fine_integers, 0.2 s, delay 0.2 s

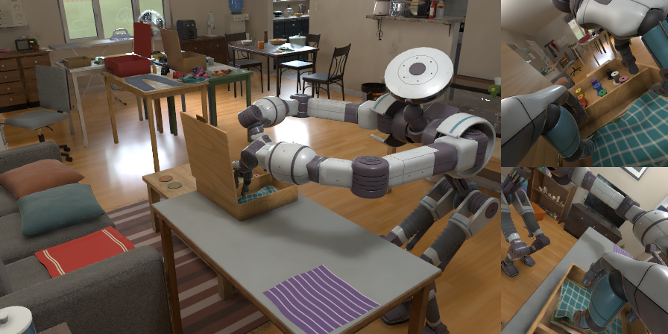R 649 -311 124, 0 0 -100, -21 98 0, 56, tips 22 20 153, 30 96 154, 5 96 154. L 821 -268 92, 4 -13 -99, -20 97 -13, 42, tips 21 -27 153, 30 -89 155, 6 -90 154. Base. Camera 1440 1294 915, -36 -84 -40, -91 41 -3
64943,-31126,12401,3236,-31206,5,5570,2158,1990,15276,2983,9618,15432,540,9582,15430,82057,-26841,9248,-3142,30915,-2068,4231,2079,-2682,15305,3025,-8942,15464,566,-8962,15447,0,0,0

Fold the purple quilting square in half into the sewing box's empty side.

64802,-29079,12607,3241,-31208,9,5605,2175,1960,15277,2978,9636,15432,544,9591,15426,81832,-25135,11580,-3144,31069,-641,5070,2118,-2257,15304,3026,-9238,15465,565,-9258,15448,18,0,0
